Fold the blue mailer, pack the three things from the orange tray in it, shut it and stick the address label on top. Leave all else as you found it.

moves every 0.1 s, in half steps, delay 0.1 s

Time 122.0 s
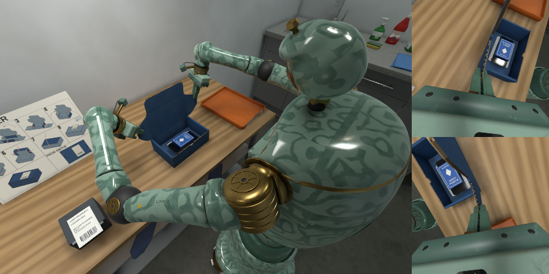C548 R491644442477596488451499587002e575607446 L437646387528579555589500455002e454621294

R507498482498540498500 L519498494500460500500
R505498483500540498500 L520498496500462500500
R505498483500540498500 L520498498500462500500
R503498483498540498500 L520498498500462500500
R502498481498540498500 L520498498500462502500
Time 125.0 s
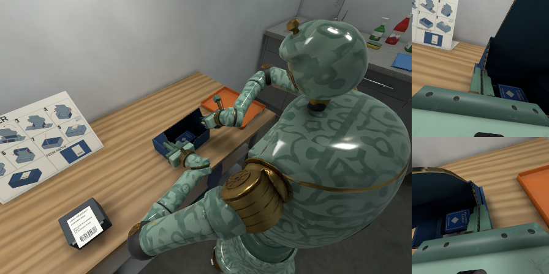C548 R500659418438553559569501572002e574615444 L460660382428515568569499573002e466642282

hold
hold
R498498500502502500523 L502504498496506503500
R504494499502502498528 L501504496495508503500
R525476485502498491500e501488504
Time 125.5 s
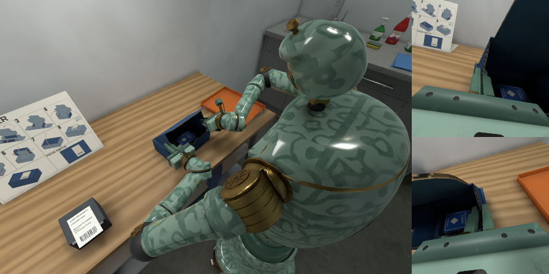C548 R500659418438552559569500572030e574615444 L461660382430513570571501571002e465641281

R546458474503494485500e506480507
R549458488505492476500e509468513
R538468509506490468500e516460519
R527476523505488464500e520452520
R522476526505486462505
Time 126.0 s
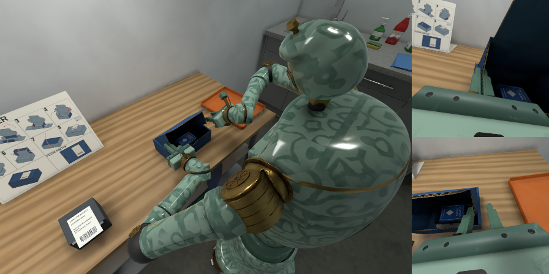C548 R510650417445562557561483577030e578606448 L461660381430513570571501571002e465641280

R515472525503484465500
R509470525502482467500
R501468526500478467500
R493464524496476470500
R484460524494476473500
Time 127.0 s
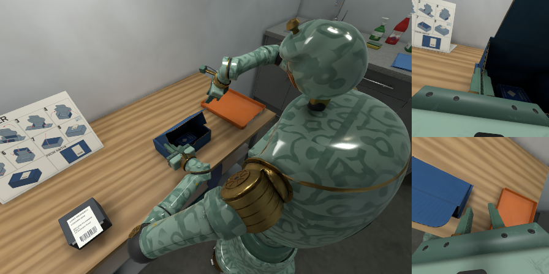C548 R505632429467588533508468594035e584590451 L461660381430513570571501571002e465641280

R467468497494470479500
R460474484494470479500
R452482467496468480500
R445490452499466484500 L498502498498502500500
R441496442499466486500
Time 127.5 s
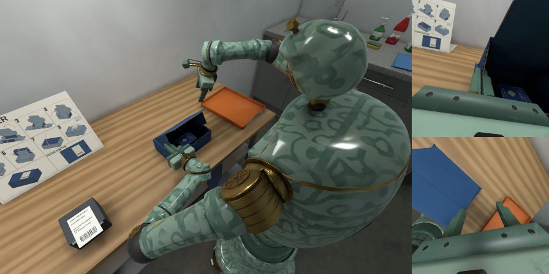C548 R494627423476595521476474593070e571586445 L461660381430513570571501570002e465641280

R441500439499466486500
R440500437499466486500
R440500437497466486500
R438500437498466488500e429510431
R440502437500466488500e434512424
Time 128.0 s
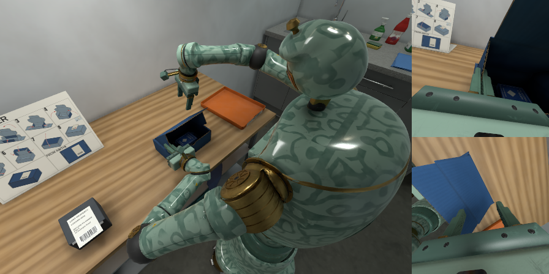C548 R478627407485598512445481581070e552587429 L461660381430513570571501570002e465641280

R452512434500468488500
R467518435500472490500
R484516460501482494500
R495506485
hold
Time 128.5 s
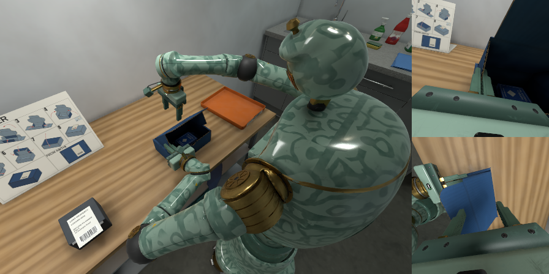C548 R471630395491599510428487568070e543589416 L461660381430513571571501570002e465641280

hold
hold
hold
R513508495
R525518491
R524520489
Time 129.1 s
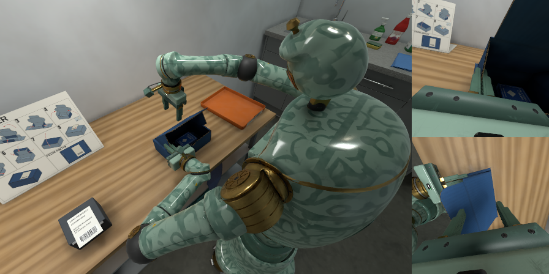C548 R473631394490599510429486569070e544590418 L461660381430513571571501570002e465641280

R518518488500500502500
R514520487
R512522489502500502500
R510528490505500503500
R511536492505500503500
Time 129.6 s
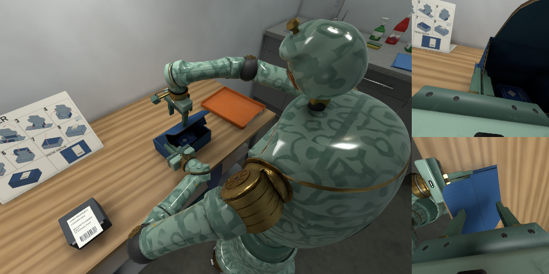C548 R476636392488599511429484569070e546593421 L461661381430512571571501570002e465641280

R505542495505500503500
R500544500505500503500
R493542507505500505500
R488540513505500505490
R487536515505500505500
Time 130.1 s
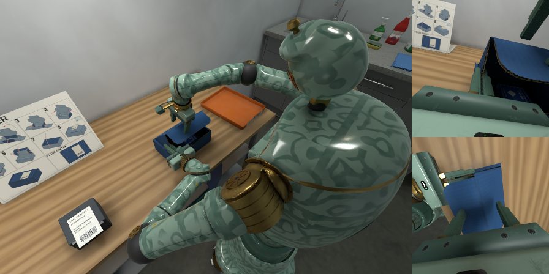C548 R477645391484598514430479568070e546599422 L461661381430512571571501570002e465641280

R485530517507500505486
R487526517507500505500
R485522517508500509487
R484520522518500517500
R482518524526502525490
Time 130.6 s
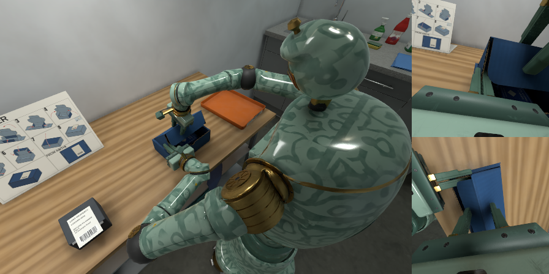C548 R474650393479596518430472566041e547603422 L460661382430513570570502571002e465641281

R481516526530502529490
R484512522528502527490
R492500512520500518491
R497500507508500509500
hold
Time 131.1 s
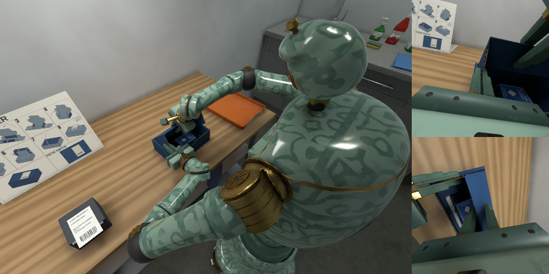C548 R471652396461585537439447558022e548605424 L460661381429513570570502571002e465641281

hold
hold
L502498500500500500500
hold
hold
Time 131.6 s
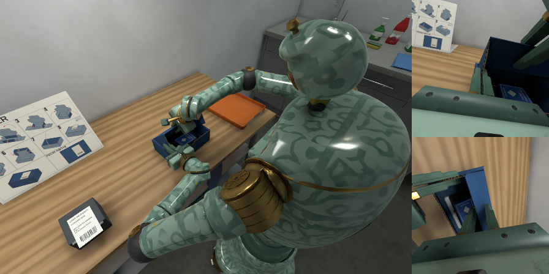C548 R471652397461584537439446559022e548605424 L460661381429513569570501572002e465641281

hold
L500500500500500500500
hold
hold
hold
L502500500500500500518
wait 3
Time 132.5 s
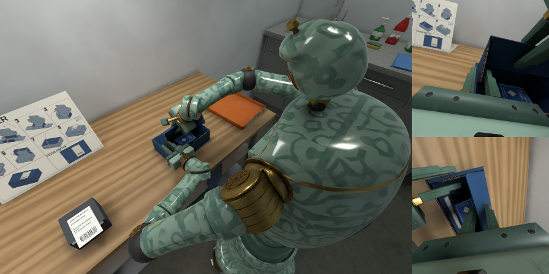C548 R471652397461584537439446558022e548605424 L460661382429513569570501572020e466641281

L502498498
L527494474498504502500
L556490444498504500510
L535488420e503484436
L490488408502498500512e492454418
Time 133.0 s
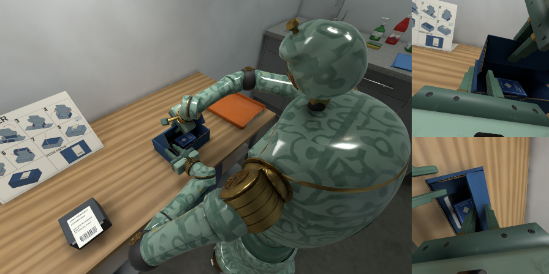C548 R471652397460584537439446558022e548605424 L467659372430514570571502570030e467641273

R505510497509502506500 L462488414497498505500e487436417
R511524492520502516504 L463490426490500510500
R516534487523500522500 L472494453481504518500
R518540486523500524505 L483498475476506523500
R516544487521500522500 L490500490475508526500
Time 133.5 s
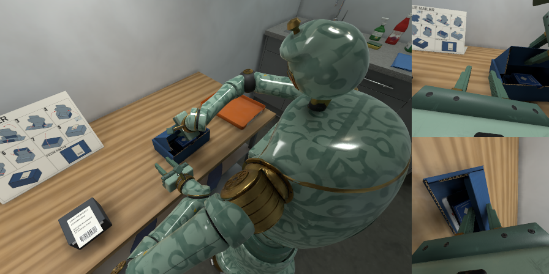C548 R473657395449571549449430549033e548609423 L459657356430514570572518568040e465627257

R516544487516500517504 L493500493474508524500
R512534487502500502500 L493500493474508524500
R510518490485500485504 L493500493475510526500
R509506492474500475500 L493500493475510526500
R507502493472500473504 L493500493475508526500
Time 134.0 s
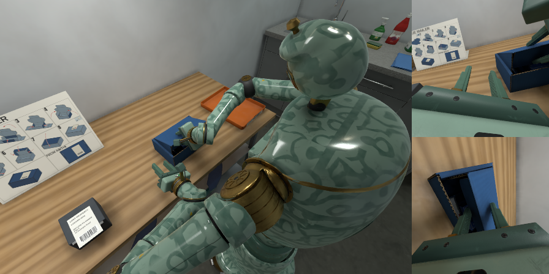C548 R476664392451573547447432551044e549612422 L457657354433516572569548554040e464622254

R509500492472500473500 L493500493474508524500e493478495
R509498492472500473512 L493500493474508524500
R508498490472500471500 L493500493474508524500
R510498488472500473527 L493500493475510526500
R517498482472500473500 L492500491475510526500
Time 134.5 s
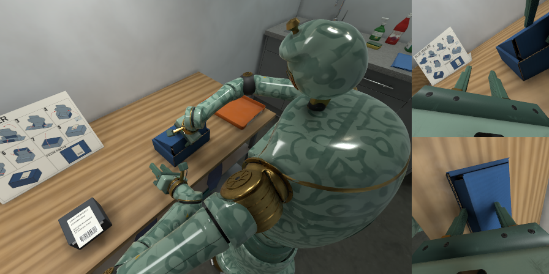C548 R478663390472592527433461564089e549610423 L455658352435518573559573534040e463617253

R522500479472500473522 L494500491474508524500
R525502474474500475500 L494500493474508524500
R525510474477500476500 L493502493474508524500
R518520480480500480500 L493502493475510526500
R512528489485500485500 L492500491475510526500
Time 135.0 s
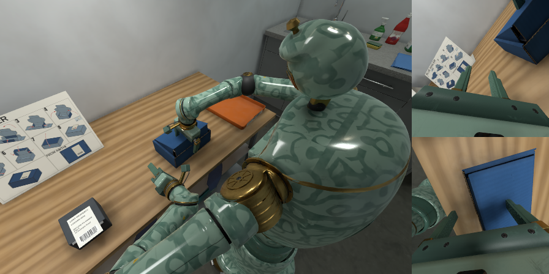C548 R484665384494600506428491569110e548611422 L453658350436522574542590510040e463614250

R507530494492500491500 L492500491475508526500
R504528497 L493500493474508524500
R502520500 L494500493474508524500
L492500491476508523500
R502492500 L495500495483506516500
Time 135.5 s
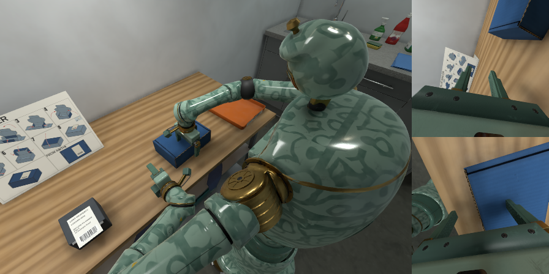C548 R485670384497600503428496569110e548614421 L451658348437525573522597486040e464611248

R502474500
R500474500
R500486500
hold
hold
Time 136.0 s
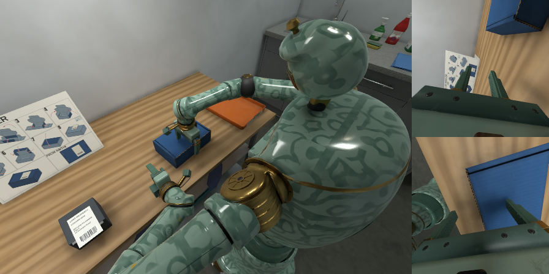C548 R485667384497600502428497569110e548611421 L451658348437526573519597482040e464610248

R502466500 L493498477
R502436502498504500460 L485498456
R504444507496516503460 L481496445
R506474517493528506460 L479496447
R507490523491536506460 L477498447500502500500
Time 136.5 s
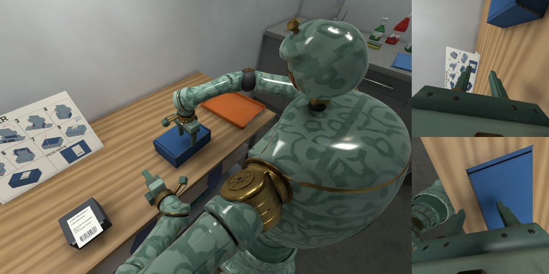C548 R485657385495600500436497576062e549605425 L447658338437526573519597482040e469603240

R507490525491536506468 L479496447
R507490523491536506500 L479496445
R507490523491536506500 L479496447
R507490523491538506500 L479496447e533472471
R507490523491536508500 L479496447
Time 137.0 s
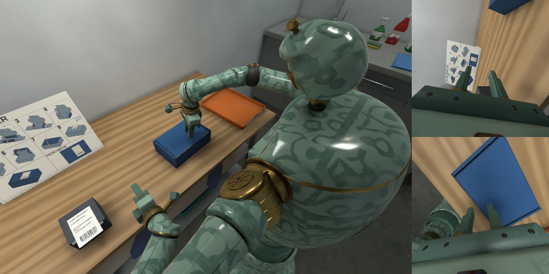C548 R487655392489599495465501594030e555604432 L442657324438526574519597482040e477594231

R507490523491536508500 L479496447
R507490523491536506500 L479498447
R507490525491536506500 L479496447
R505490525491536506500 L479496447
R507488523491536508500 L479496447500502500500
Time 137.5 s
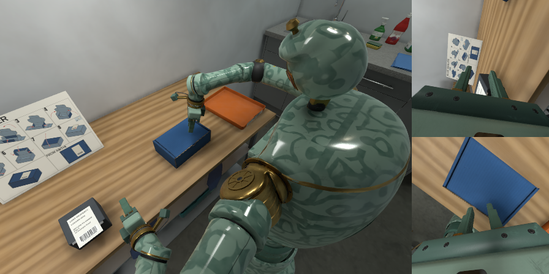C548 R488652398481598492497507600030e562603438 L436656310437525574518597482040e484587226

R507490523491536508500 L479496447
R507490525491536506500 L479496447
R505490525491536506500 L479496447
R505490525491538506500 L479496447
R507490523491534506500 L480498449
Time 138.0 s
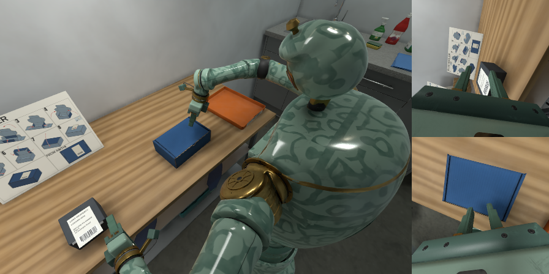C548 R489650405472596492529516594030e569602443 L430655297438525574518597482040e489581224

R505492515495522505500 L487498468
hold
hold
hold
R500494500 L502494500
R502478500e501472496 L502478500e491474506
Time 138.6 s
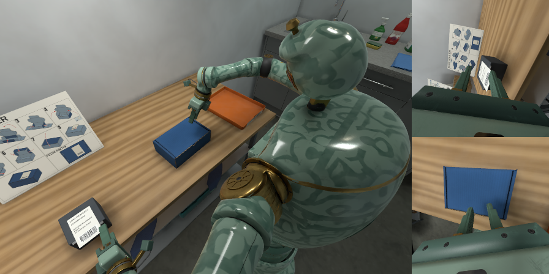C548 R490649407469595493538519591030e571601445 L429655293438525574518597482040e490580223

R502460498e504446491 L502462500e484452509
R502450498e506432489 L502452500e484444509
R502454500e506438489 L502452498e489448506
R500460502e506446489 L500458500e489454504
R500474502e504462491 L498474500e487468507
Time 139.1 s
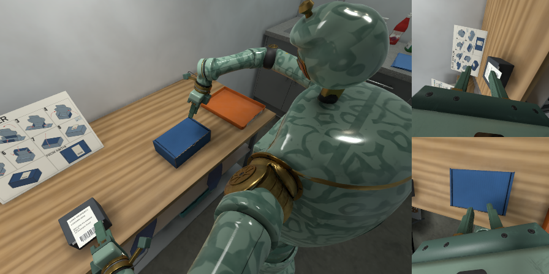C548 R490638407469595493538518591030e572586442 L429644292438525574518597482040e487567225

R500492500e501482496 Le489486506
L500500500
hold
hold
hold
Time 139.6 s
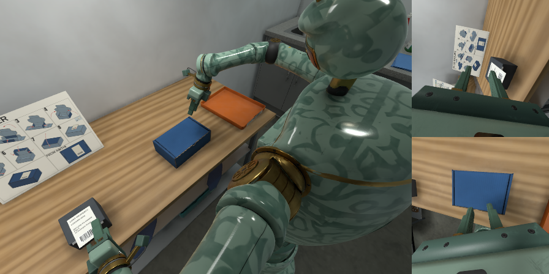C548 R490637407470595493538519591030e572584442 L429643293438525574518597482040e486565226

L484518483
L469542467
L467560466
L474566473498500498500
L481568477
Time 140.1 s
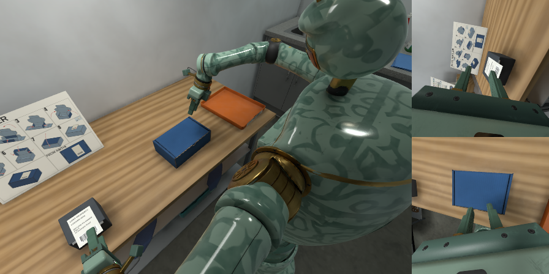C548 R490637407470595493538519591030e572584442 L423652287438525575518597482040e481574228

L484564481
L489542488
L497516495
hold
hold
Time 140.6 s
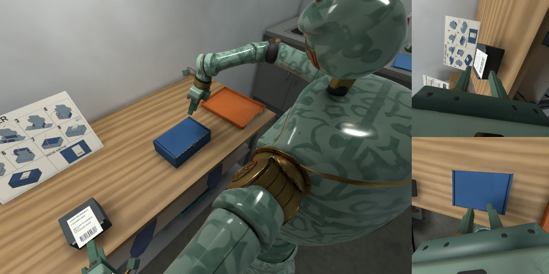C548 R490637407470595493538519591030e572584442 L420663284438526574518597482040e478581230

hold
hold
L480516510500500500496
L459530520500502500488
L459530529
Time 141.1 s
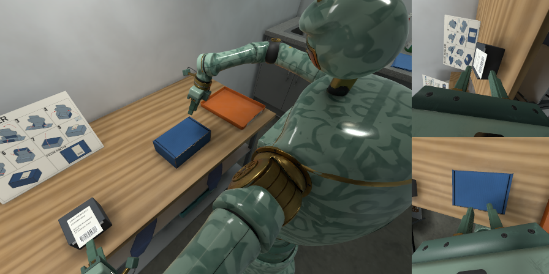C548 R490637407469595493538519591030e572584442 L416666286439526575518597482040e476585232

L469518529500500500480
L482508522
L493502514
L497500505
hold
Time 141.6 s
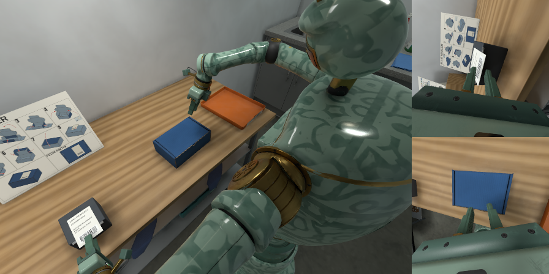C548 R490637407470595493538519591030e572584442 L411669290439526575519597482020e474590234

hold
L500498500498500500480
hold
hold
L502502500500500500500
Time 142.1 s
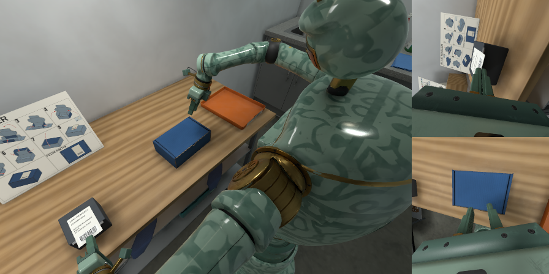C548 R490637407469595493538519591030e572584442 L411668290438526575518597482001e474590234

L502502500
L502494500
L502478500
L502458498
L502440498
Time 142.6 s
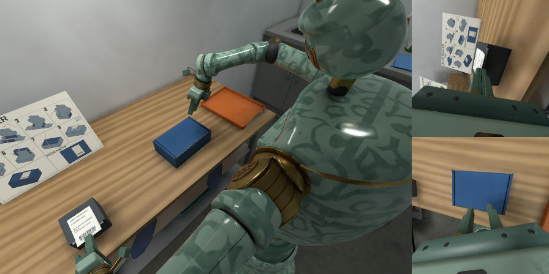C548 R490637407470595493538519591030e572584442 L411664291439526575518597482000e475586233

L502434498
L500438500
L500460500500500500500
L500482500
hold
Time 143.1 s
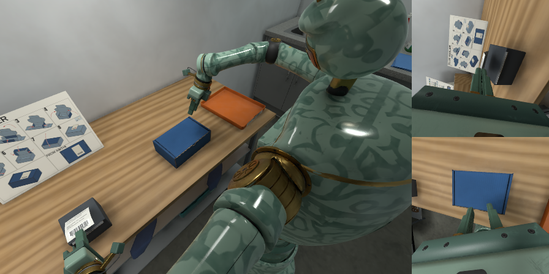C548 R490637407470595493538519591030e572584442 L411652290439526574519596481000e479577229

hold
L526496538
L552492575500498502500
L566488593
L566488593500498500500
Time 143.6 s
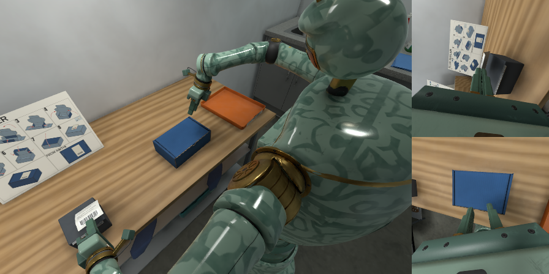C548 R490637407470595493538519591030e572584442 L420650303438526574518597481000e479577229

L564488593
L564490593
L564490593500500502500
L566490593500498502500
L565492591
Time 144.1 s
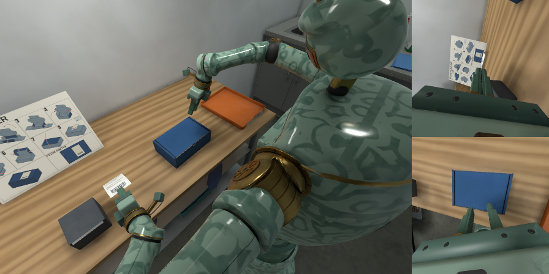C548 R490637407470595493538519591030e572584442 L436648327437526573518597482000e474585233

L565494591
L566496593502498500500
L564496593e469580568
L564500593
L566500593
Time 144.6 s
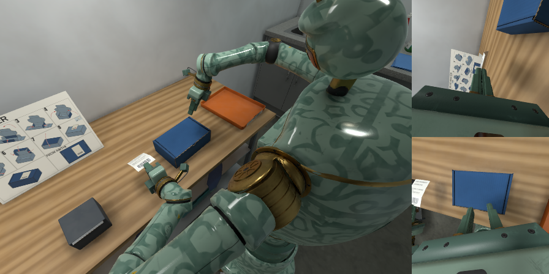C548 R490637407470595493538519591030e572584442 L453648351436526572519597482000e467605249

L568504592500498500500
L565504591e500586602
L565508591e509580606
R498504500500502498500 L565508591e522574608
R482524502503508495500 L565510591500498502500e534570607
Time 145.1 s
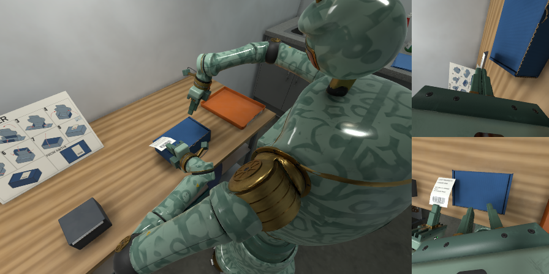C548 R489637407470595493538518590030e572584442 L469650376435526571519596482000e468627275

R464544503506516491500 L565510591e542562606
R454556505508522488500 L565510591e547554603
R453560508508524488500 L562514583e548542594
R455560507508522490500 L541530553e534526556
R455558507508522490500 L516546517e518512517
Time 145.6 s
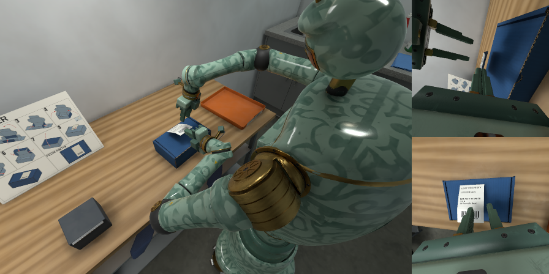C548 R479651408479598503555509583030e558589430 L484654397434526570519597482000e479640299

R452558506510522490500 L504552497e509508496
R454558505510522490500 L503544493e507506494
R472558504507514494500 L503524495
R491552504
R500542502 L502500500
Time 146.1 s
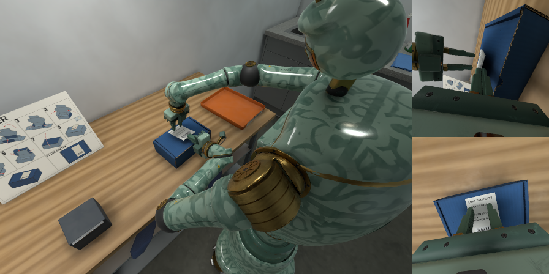C548 R470666409487599511566500575030e548596415 L484663396434526571519597483000e480641298

R502532500 L502500500
R500516500
hold
hold
L500498500500500500526
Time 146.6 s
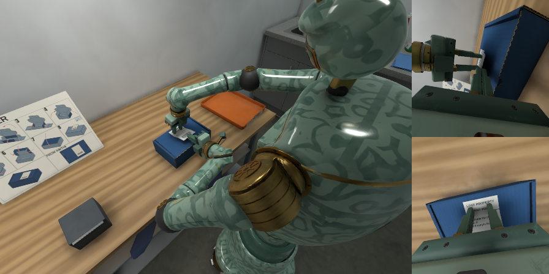C548 R470669409487598511566500575030e548599414 L485663396434526571519597483000e480641298

hold
hold
hold
hold
R500506500 L502496498
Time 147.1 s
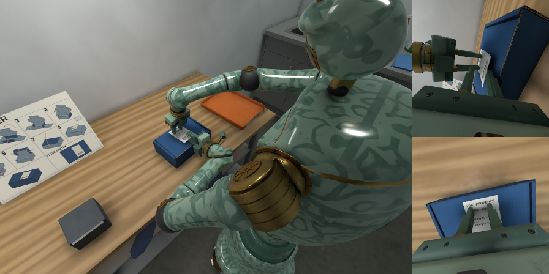C548 R470669409487598512566500575030e548599414 L485663396434526571519597483026e480641298

L503494495
L514494487
L524496479
L536496468
L538494456
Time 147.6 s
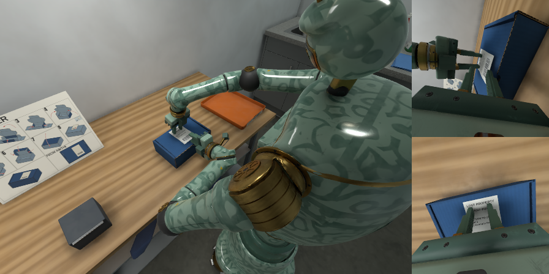C548 R470669409487598512566500575030e547599413 L489662392434526571519597482026e482643296

L503492436e490496449
R502504500 L461490420500498500534e460470424
R505494497 L434486413e447450411
R512482489 L427484413e448438404
R529482474 L428482415e454428405
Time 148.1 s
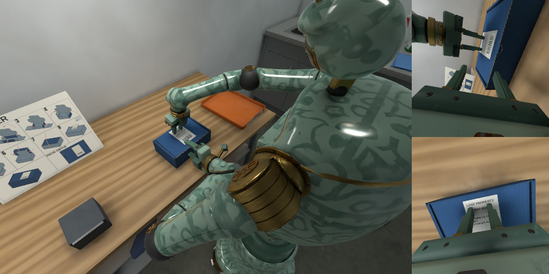C548 R471668408487598512566500575030e548598415 L481659372434526570519597482060e474635276

R545494460 L428482417e463420406
R538510468 L426482417e471414408
R521518482 L426484417e480410410
R507516493 L426484417
L432484424500500498500
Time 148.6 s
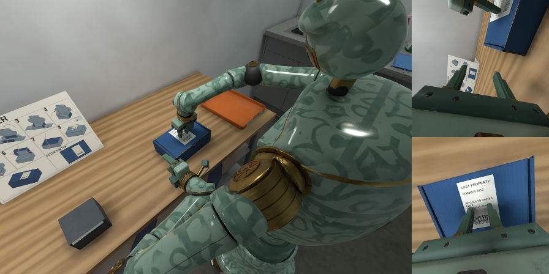C548 R478670402487598512566500575030e552598421 L462654350434526571519597483060e468613252

R504490497 L458488451
R511480492 L484496481
R528482476 L498500498
R543496463
R536512468500500498500
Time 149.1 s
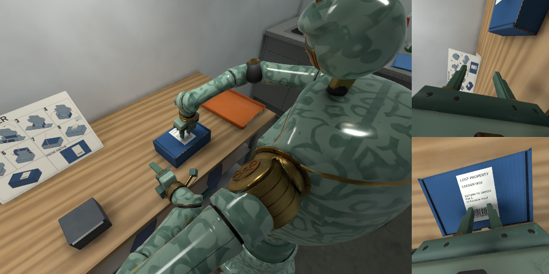C548 R483667398486598512566500575030e554595424 L457653344434526571520596483060e468605246

R519520484
R505518495
R502506498
R502486500
R504468501500500500540
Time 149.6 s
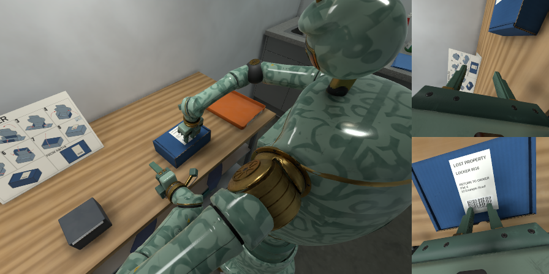C548 R486669395487598512566500575030e554596424 L457653344434526571520596483060e468605246

R520446516
R539428533
R549420541
R551420543
R551420541
